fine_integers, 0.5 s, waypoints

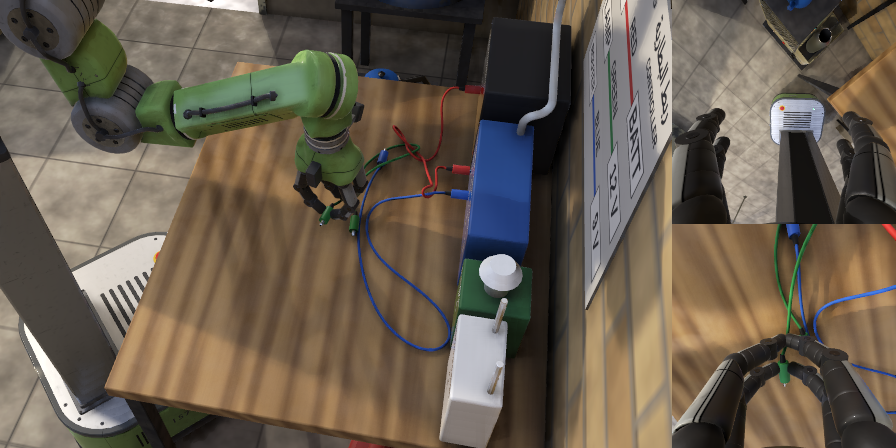R 313 -404 50, 8 4 -100, 48 -88 0, 0, tips 18 -3 147, 18 7 147, -18 11 146, -18 -12 146. L 370 117 138, 0 0 -100, 0 -100 0, 126, tips 18 74 147, 18 -74 147, -18 -74 147, -18 74 147. Base. Camera -70 -1006 934, 33 51 -80, 83 -56 -1
31324,-40392,5004,-30234,-7711,-1354,0,1841,-257,14685,1842,687,14740,-1842,1061,14579,-1842,-1235,14565,37019,11721,13758,-31409,1,30,12610,1842,7402,14657,1842,-7409,14653,-1842,-7409,14653,-1842,7410,14653,0,0,0

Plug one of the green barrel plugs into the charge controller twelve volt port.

31354,-40481,5389,-30212,-7700,-1328,0,1841,2110,13276,1842,-2779,12450,-1842,-1990,12820,-1842,1835,12895,37048,11694,13746,-31406,1,40,12610,1842,7402,14657,1842,-7410,14652,-1842,-7410,14652,-1842,7409,14653,-1,-1,0
